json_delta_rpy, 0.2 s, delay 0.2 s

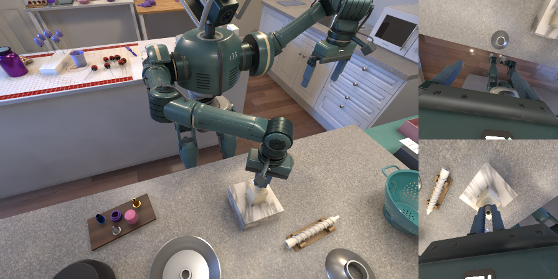R 559 -23 172, 0 0 -100, -58 -82 0, 15. L 367 267 356, 0 0 -100, 0 -100 0, 110. Base. Camera 808 -284 705, -64 24 -73, 34 94 1

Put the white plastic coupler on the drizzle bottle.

{"right": {"grip": 0.27}}
